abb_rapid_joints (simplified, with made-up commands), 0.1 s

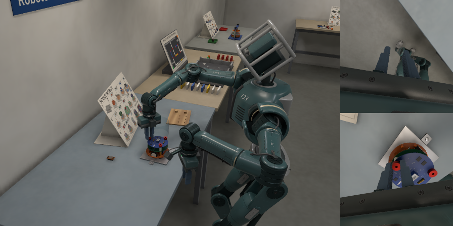R joints 99 3 -114 58 -68 75 105, 554 -9 951, -2 1 -100, -81 -58 1, 17. L joints 120 83 -113 119 -84 94 53, 357 380 1023, 0 0 -100, 30 -95 0, 27. Torso joints 414. Base. Camera 379 1327 1819, 5 -88 -48, -100 -7 4
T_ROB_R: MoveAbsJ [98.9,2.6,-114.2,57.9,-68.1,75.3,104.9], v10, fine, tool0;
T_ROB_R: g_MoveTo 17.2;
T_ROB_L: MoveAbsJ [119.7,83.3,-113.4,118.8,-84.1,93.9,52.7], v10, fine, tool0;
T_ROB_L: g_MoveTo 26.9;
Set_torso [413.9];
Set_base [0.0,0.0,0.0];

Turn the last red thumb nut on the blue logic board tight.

T_ROB_R: MoveAbsJ [98.9,2.6,-114.3,58.0,-68.1,75.2,105.4], v10, fine, tool0;
T_ROB_R: g_MoveTo 27.2;
Set_base [0.0,-0.1,0.0];
